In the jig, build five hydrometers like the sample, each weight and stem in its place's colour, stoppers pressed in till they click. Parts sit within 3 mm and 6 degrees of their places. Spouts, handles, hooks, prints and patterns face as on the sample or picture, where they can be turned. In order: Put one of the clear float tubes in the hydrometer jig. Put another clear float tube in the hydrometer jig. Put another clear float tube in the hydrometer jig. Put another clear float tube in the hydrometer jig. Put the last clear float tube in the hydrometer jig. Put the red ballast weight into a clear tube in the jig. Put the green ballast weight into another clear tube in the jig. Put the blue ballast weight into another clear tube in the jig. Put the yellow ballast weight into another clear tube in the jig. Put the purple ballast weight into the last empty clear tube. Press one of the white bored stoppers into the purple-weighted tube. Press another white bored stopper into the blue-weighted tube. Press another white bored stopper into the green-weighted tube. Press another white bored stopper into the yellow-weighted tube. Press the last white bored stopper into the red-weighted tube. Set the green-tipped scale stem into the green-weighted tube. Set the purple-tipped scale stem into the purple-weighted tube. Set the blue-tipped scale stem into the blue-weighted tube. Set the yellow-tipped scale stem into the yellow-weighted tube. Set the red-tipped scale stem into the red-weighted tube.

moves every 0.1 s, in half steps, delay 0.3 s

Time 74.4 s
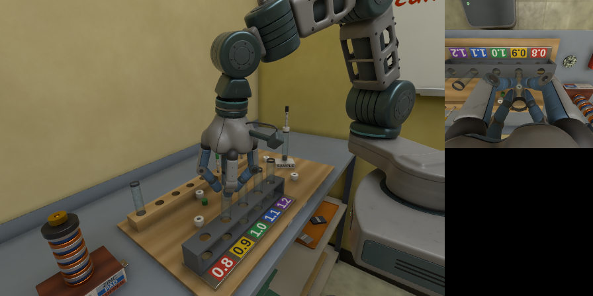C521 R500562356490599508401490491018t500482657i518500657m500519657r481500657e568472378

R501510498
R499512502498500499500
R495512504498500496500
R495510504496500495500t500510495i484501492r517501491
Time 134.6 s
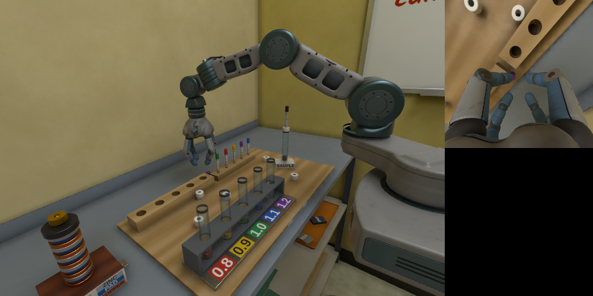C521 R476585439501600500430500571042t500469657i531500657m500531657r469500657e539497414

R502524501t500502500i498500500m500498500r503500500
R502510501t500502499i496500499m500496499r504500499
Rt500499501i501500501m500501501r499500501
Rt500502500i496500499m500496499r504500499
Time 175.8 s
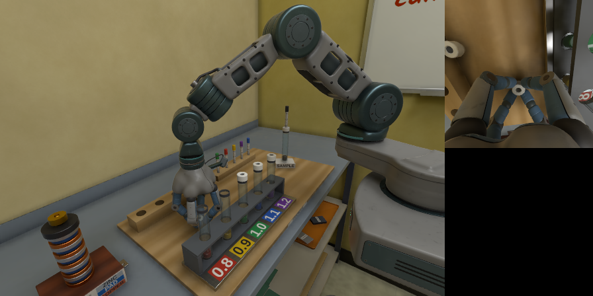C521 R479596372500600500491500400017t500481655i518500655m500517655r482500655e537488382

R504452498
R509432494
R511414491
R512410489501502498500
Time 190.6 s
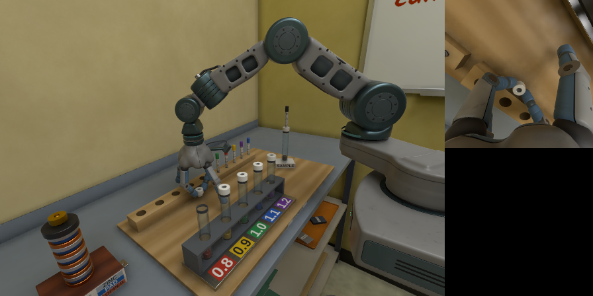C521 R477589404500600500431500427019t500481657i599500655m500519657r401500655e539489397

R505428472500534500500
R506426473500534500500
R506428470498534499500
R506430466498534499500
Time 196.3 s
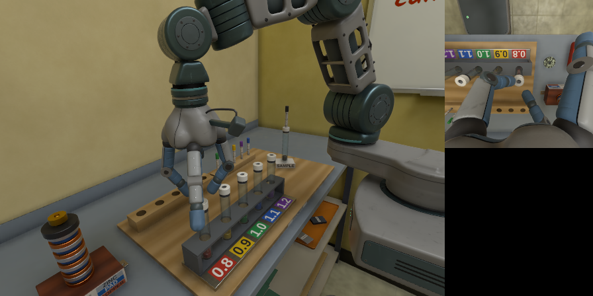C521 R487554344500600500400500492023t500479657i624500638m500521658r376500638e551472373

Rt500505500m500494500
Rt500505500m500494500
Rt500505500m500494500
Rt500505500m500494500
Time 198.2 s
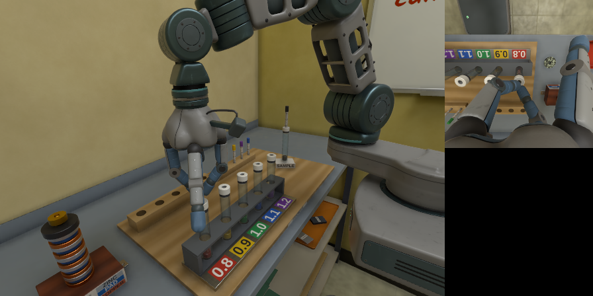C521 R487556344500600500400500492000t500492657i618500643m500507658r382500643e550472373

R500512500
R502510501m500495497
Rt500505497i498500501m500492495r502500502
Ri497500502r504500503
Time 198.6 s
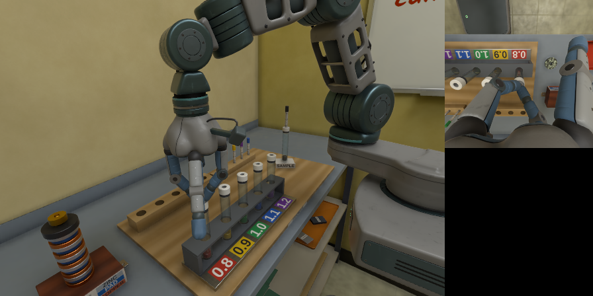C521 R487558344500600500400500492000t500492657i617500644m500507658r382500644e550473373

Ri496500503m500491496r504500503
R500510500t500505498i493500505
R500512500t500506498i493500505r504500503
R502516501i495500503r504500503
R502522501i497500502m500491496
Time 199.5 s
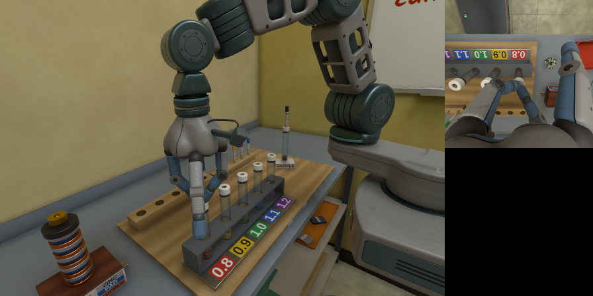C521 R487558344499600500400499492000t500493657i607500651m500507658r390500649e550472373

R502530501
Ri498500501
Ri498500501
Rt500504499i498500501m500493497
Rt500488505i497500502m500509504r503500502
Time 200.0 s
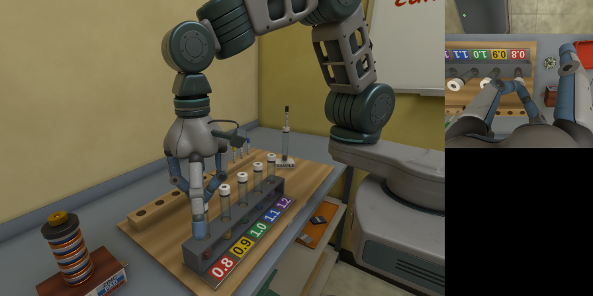C521 R487559344498600500400498492000t500493657i603500653m500507658r389500649e550473373

Rt500457509i494500503m500542509r509500505
Rt500435507i492500504m500565507r510500506
Rt500421502i492500503m500580502r512500506
Rt500429499i495500502m500559492r511500504
Rr508500503
Rt500486495
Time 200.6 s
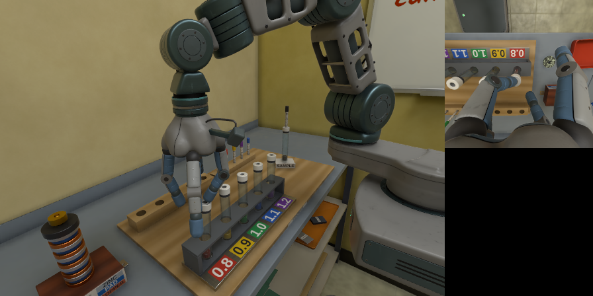C521 R487560344500600500400500491094t500447666i596500657m500561666r398500654e549473372

hold
hold
hold
R502494501t500504500i495500500m500496500r505500500
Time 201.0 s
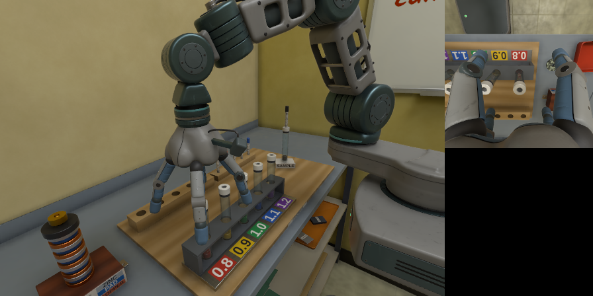C521 R487563344500600500400500491160t500408658i594500658m500593658r406500657e549473372

R500490500t500512500i488500500m500488500r512500500
R500484500t500512500r512500500
R500482500t500511500i489500500m500490500r511500500
R500478500t500511500i489500500m500490500r511500500
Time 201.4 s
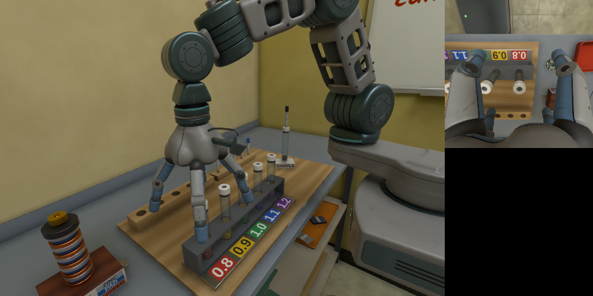C521 R487561344500600500400500492152t500415658i586500658m500586658r414500658e549473372

R499474504t500511500i489500500m500490500r511500500
R502474523t500511500i489500500m500490500r511500500
R501478544t500511500i489500500m500490500r511500500
R503482560t500511500i489500500m500490500r511500500
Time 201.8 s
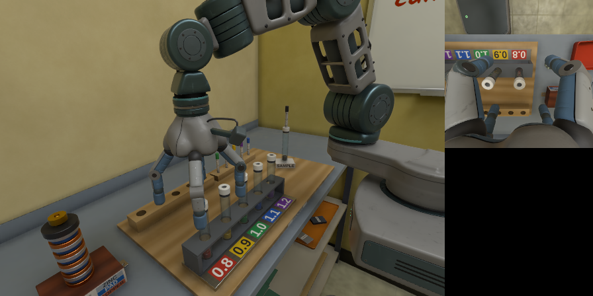C521 R487557344500600500400500492129t500427658i575500658m500576658r425500658e550472373

R502482564t500511500i489500500m500490500r511500500
R502484564t500511500i489500500m500490500r511500500
R503486567t500512500i489500500m500490500r511500500
R503492570t500512500i489500500m500489500r512500500
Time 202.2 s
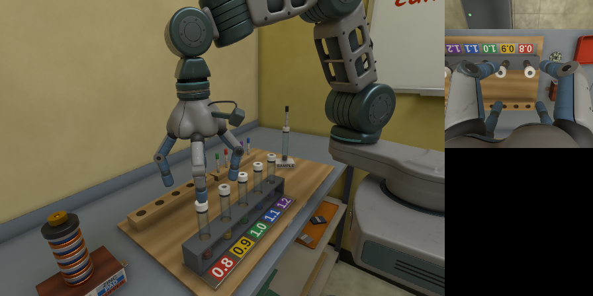C521 R487552356500600500400500491104t500441658i562500658m500564658r438500658e554470378

R503496570t500512499i488500499m500488499r512500499
R503500570t500513499i487500499m500488499r512500499
R503502570t500513500i487500500m500487500r513500500
R502506572t500511500i488500500m500488500r512500500e504510527
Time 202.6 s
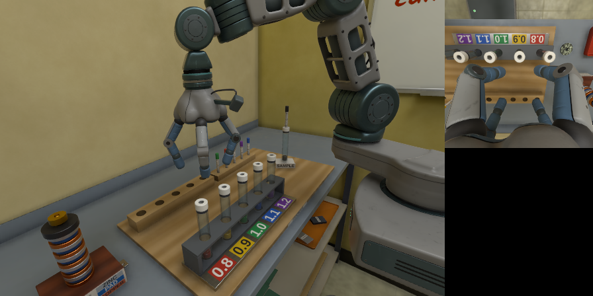C521 R488550370500600500400500491077t500456658i549500658m500552658r452500658e557470384

R502512569t500511500i488500500m500488500r512500500
R503514567t500512500i488500500m500487500r512500500
R502514569t500505500i488500500m500488500r512500500
R502514569t500505500i490500500m500488500r507500500
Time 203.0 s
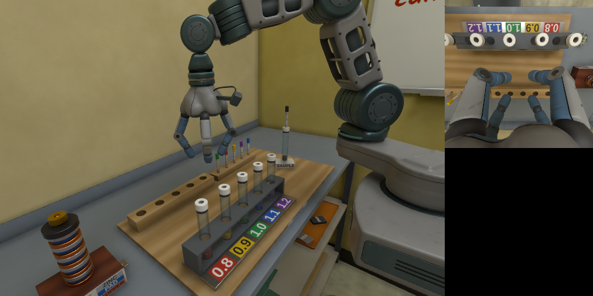C521 R489552387500600500400500492044t500472657i533500658m500536658r467500657e559471390

R503514570i495500500m500494500r505500500
R503514570i496500500m500494500r504500500
R503516567t500503499i495500498m500496498r505500498
R503514567t500501500i499500500m500499500r501500500
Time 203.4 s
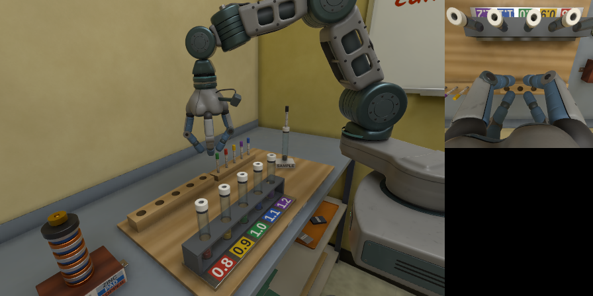C521 R489554400500600500400500491027t500478657i523500658m500524658r476500657e559472395

R502514569t500499500m500499500
R502514569r499500501
R503516567t500499500
R503514567
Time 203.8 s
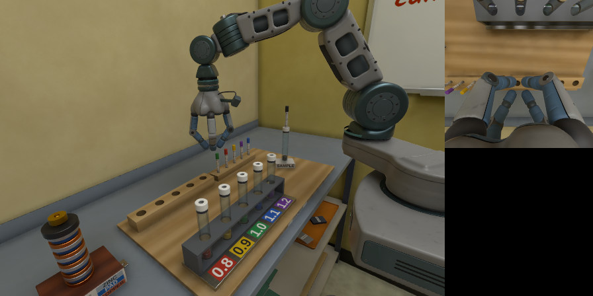C521 R490558417500600500400500491023t500479657i521500657m500521657r479500657e558474400

R504514565
R502512557
R502510547
R501508537
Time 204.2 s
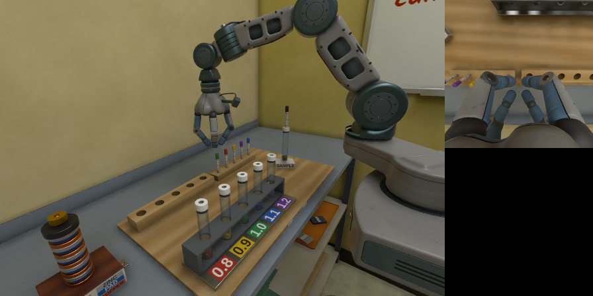C521 R491561431500600500400500492023t500479657i521500657m500521657r478500658e556477406

R501506527
R502504516
hold
hold
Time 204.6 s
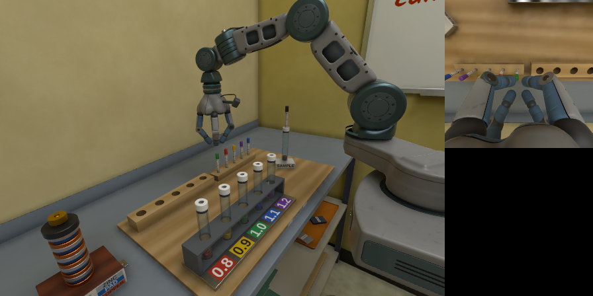C521 R491563438500600500400500491023t500479657i521500657m500521657r478500658e555479410

hold
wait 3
R500514500
R500532500
R500546500
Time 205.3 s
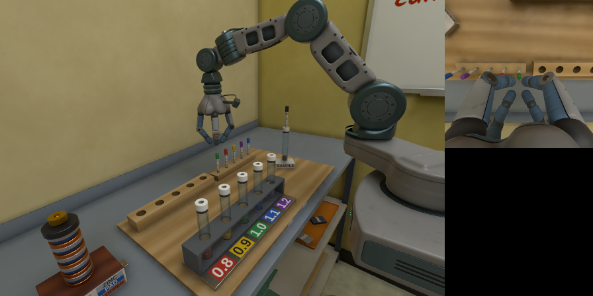C521 R491563438500600500400500492023t500479657i521500657m500521657r479500658e555479410

R500552500e492520509
R498548499
R500540500t500501500i499500500r501500500
R501528498t500503499i495500498m500495498r506500498
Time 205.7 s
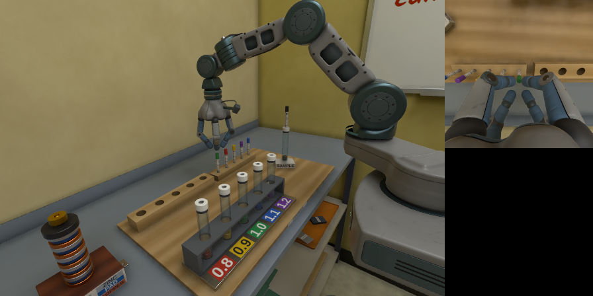C521 R491572438500600500400500491023t500479657i521500657m500521657r479500658e553482411

R500518500t500503500i498500500m500497500r503500500
R500508500t500502499i496500498m500496498r504500498
R500504500t500499501i501500501m500502501r499500501
Rt500502499i496500498m500497498r504500498
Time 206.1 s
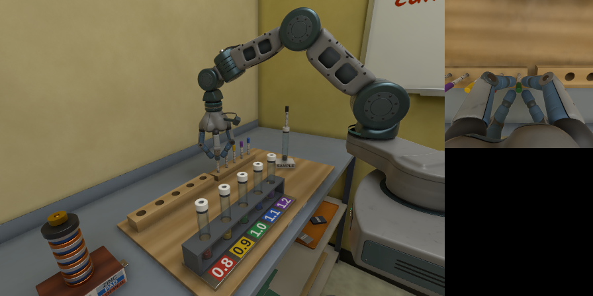C521 R491578438500600500400500491019t500480657i519500657m500519657r481500657e552484412

Rt500504499i494500498m500494498r506500498
Rt500501500i499500500m500499500r501500500
Rt500502501i499500502m500500502r501500502
Rt500502501i504500502m500504502r496500502
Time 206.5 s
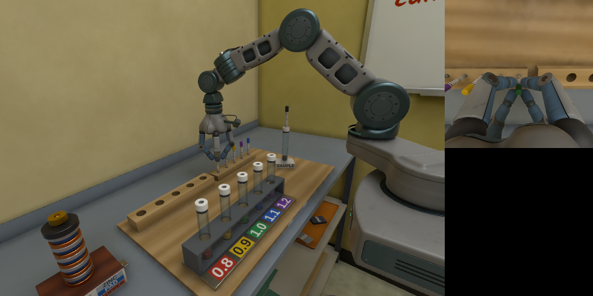C521 R491579438500600500400500492012t500484656i515500656m500515655r485500656e552484412

Rt500504501r497500501
Rt500504500
Rt500505500
Rt500505500
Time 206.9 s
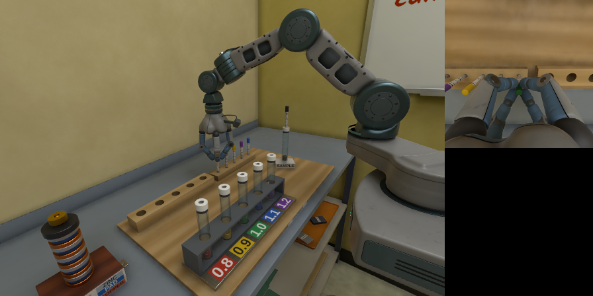C521 R491579438500600500400500492013t500486657i518500658m500518657r483500658e552484412

Rt500505500
Rt500504497i492500496m500492496r508500496
Rt500507494i484500492m500483491r516500492
R500498500t500511492i479500488m500476487r521500488
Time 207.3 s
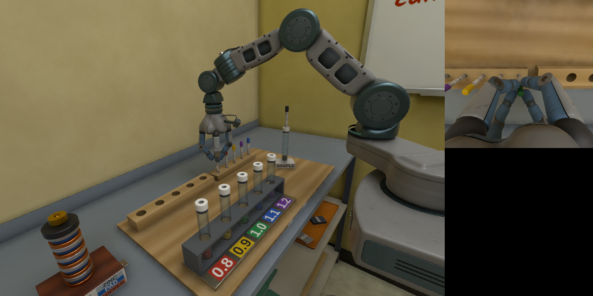C521 R491579438500600500400500492010t500491658i519500658m500520658r482500658e552484412

R500488500i484500491m500478488r516500491
R500472500
R500454500m500479489
R502440494
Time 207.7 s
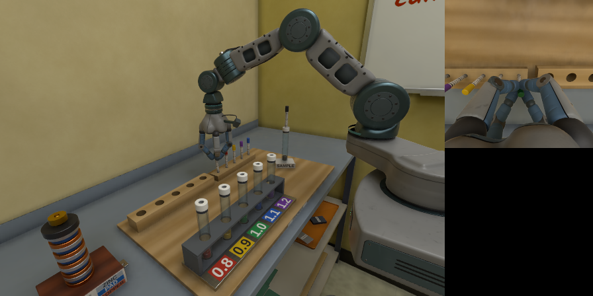C521 R491578438500600500400500492007t500491656i512500655m500518657r488500655e552484412

R508438467
R517440436
R522442421
R522442421
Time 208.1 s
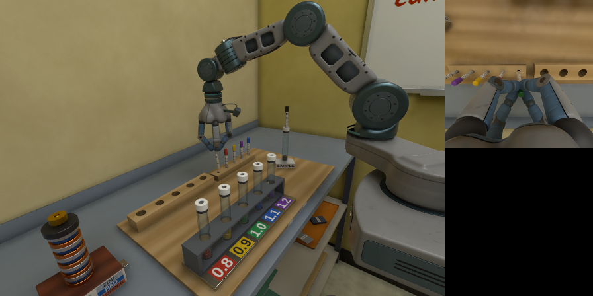C521 R492566436499600500400499492007t500491656i512500655m500518657r488500655e556479410

R522442421
R522442418
R523442416
R523442419
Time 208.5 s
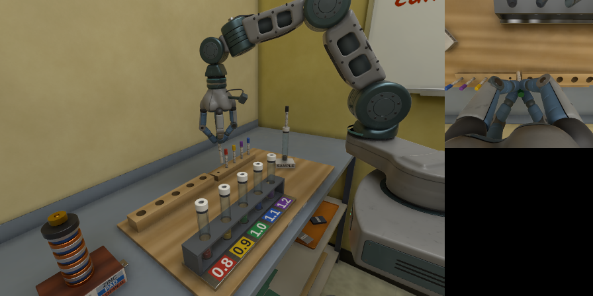C521 R496554419499600500400499492007t500491656i512500655m500517657r488500655e565471401

R523444416
R522448414
R524458410
R526470409
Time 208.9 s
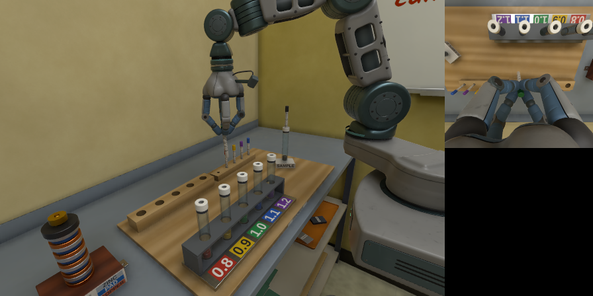C521 R501541401499600500400499492007t500491656i512500655m500517657r488500655e573466394

R525484406
R523496412t500510494i485501492m500479488r515501491
R517504432i485501492r515501491
R511506455i486501492r515501491
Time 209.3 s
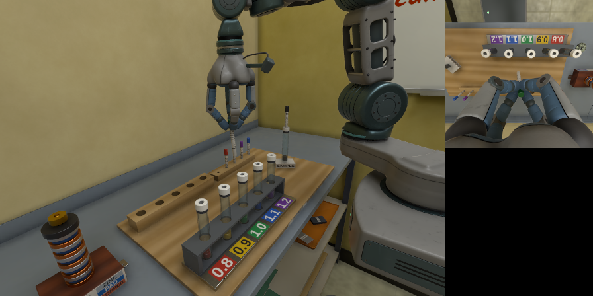C521 R507535379499600500400500492007t500491656i512500655m500517657r488500655e578464390

R505504479i485501491r515501491
Ri485501491r515502491
Ri485502491r515502491
Ri485502491r515502491
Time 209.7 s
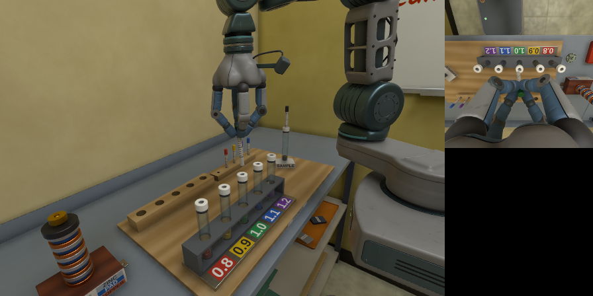C521 R509535371500600500400500492007t500491656i512500655m500517657r488500655e579464388

Rt500510495i485502492r515502491
Ri485502491m499479488r515502491
Ri485502491m499479488r516502491
Ri485502491m499478488r516502491
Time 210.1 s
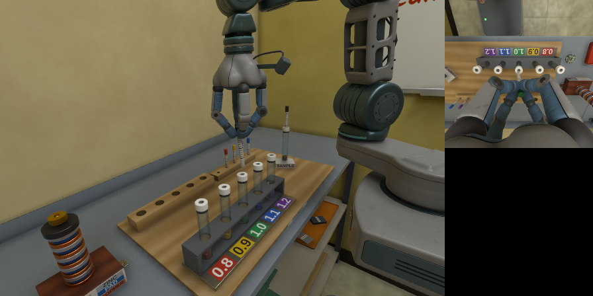C521 R509535371500600500400500492007t500491656i512500655m500517657r487500655e579464388

Ri485502491m499479488r515502491
Ri485502491m499479488r515502491
Ri485502491m499479488r515502491
R503504499499500502500i485502491m499478488r516502491
R504508501499500504500i485502491m499478488r516502491
R506510502500500507500i485502491m499479488r516502491
R504510501500500507500i485502491m499479488r516502491
